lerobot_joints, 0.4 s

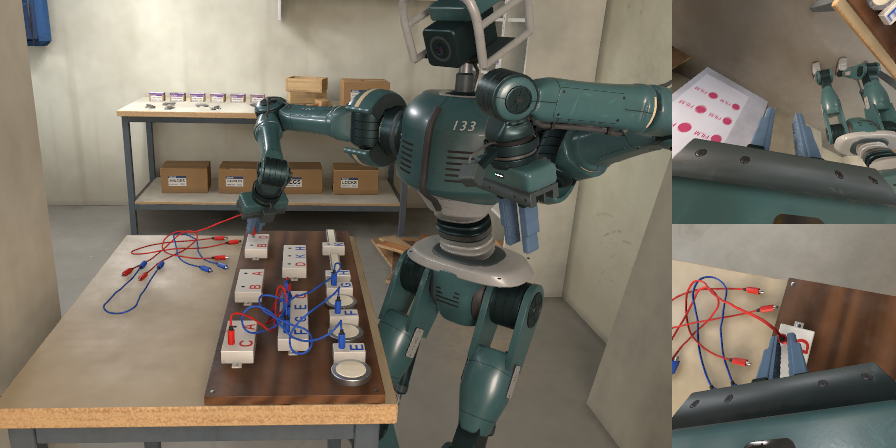R joints 91 89 -113 138 -119 109 -21, 229 -442 928, -19 -55 -81, -95 32 1, 11. L joints 130 53 -117 93 -64 110 13, 412 333 1142, -24 11 -97, -39 -92 -1, 26. Torso joints 412. Base. Camera 1209 678 1432, -72 -62 -31, -66 75 3
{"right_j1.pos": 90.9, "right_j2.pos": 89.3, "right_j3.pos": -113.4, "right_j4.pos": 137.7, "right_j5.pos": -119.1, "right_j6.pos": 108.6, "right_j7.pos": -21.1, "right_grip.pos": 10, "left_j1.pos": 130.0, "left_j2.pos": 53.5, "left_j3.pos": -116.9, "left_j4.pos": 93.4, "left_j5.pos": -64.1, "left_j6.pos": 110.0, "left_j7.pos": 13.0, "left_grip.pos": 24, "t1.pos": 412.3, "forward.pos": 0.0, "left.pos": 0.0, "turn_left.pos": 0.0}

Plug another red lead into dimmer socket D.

{"right_j1.pos": 89.6, "right_j2.pos": 88.7, "right_j3.pos": -114.2, "right_j4.pos": 137.0, "right_j5.pos": -120.2, "right_j6.pos": 107.0, "right_j7.pos": -20.4, "right_grip.pos": 6, "left_j1.pos": 129.9, "left_j2.pos": 53.4, "left_j3.pos": -116.9, "left_j4.pos": 93.3, "left_j5.pos": -64.0, "left_j6.pos": 110.0, "left_j7.pos": 13.1, "left_grip.pos": 24, "t1.pos": 412.1, "forward.pos": 0.0, "left.pos": -0.1, "turn_left.pos": 0.0}
